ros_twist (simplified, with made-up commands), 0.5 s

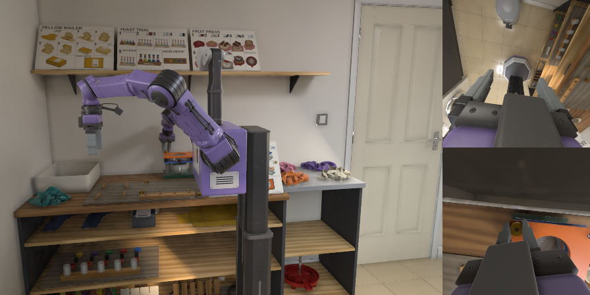R 233 -890 1013, 9 -33 -94, -96 -26 0, 26. L 499 97 1208, 0 0 -100, 0 -100 0, 94. Base. Camera 272 1319 1417, -18 -97 -17, -98 18 0

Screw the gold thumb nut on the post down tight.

right_twist: {linear: {x: 0.000, y: 0.001, z: 0.000}, angular: {x: 0.00, y: 0.00, z: -0.73}}
right_gripper: {position: 0.021}
left_twist: {linear: {x: 0.000, y: 0.000, z: 0.000}, angular: {x: 0.00, y: 0.00, z: 0.00}}
left_gripper: {position: 0.094}
cmd_vel: {linear: {x: 0.000, y: 0.000}, angular: {z: 0.000}}
